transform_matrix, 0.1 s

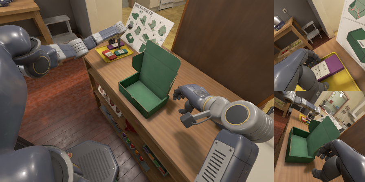R 502 -155 1088, 7 23 -97, 31 92 24, 36, tips 15 21 124, 21 73 126, 4 72 125, -13 73 122, -28 75 109. L 591 607 884, 13 8 -99, 13 -99 -7, 63, tips 15 -9 124, 21 -89 125, 4 -86 125, -12 -86 121, -27 -88 109. Base. Camera 204 -292 1485, 37 51 -77, 86 -51 7
right matrix: -0.949 0.307 0.073 0.502 0.315 0.921 0.230 -0.155 0.003 0.242 -0.970 1.088; gripper: 0.036; thumb: 0.015 0.021 0.124; index: 0.021 0.073 0.126; middle: 0.004 0.072 0.125; ring: -0.013 0.073 0.122; little: -0.028 0.075 0.109
left matrix: 0.983 0.130 0.131 0.591 0.120 -0.989 0.084 0.607 0.141 -0.067 -0.988 0.884; gripper: 0.063; thumb: 0.015 -0.009 0.124; index: 0.021 -0.089 0.125; middle: 0.004 -0.086 0.125; ring: -0.012 -0.086 0.121; little: -0.027 -0.088 0.109
base: 0.000 0.000 0.000

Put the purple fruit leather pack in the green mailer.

right thumb: 0.015 0.022 0.125; middle: 0.004 0.072 0.126
left matrix: 0.983 0.130 0.129 0.591 0.121 -0.990 0.072 0.606 0.137 -0.055 -0.989 0.880; gripper: 0.054; thumb: 0.015 -0.015 0.124; index: 0.021 -0.084 0.125; middle: 0.004 -0.081 0.125; ring: -0.012 -0.081 0.121; little: -0.028 -0.084 0.109
